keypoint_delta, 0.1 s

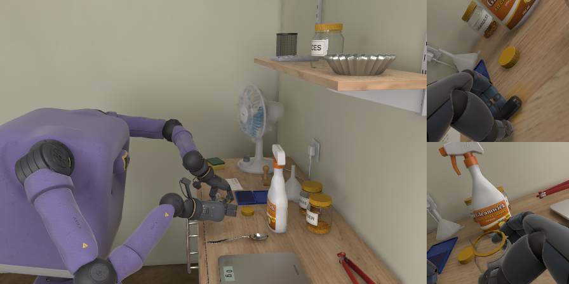R 22 526 1059, 30 50 81, 94 0 -35, 45, tips 17 9 106, 26 69 107, 7 69 107. L 18 580 1226, -1 98 20, -99 1 -11, 17, tips 17 -22 106, 26 -55 107, 7 -55 107. Camera 597, 0 27 96, 100 2 0

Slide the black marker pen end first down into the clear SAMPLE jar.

R500500500514500495486500505t501543486i500471489m500484496 L499490500515500503481501499t502475491i500515493m500509496
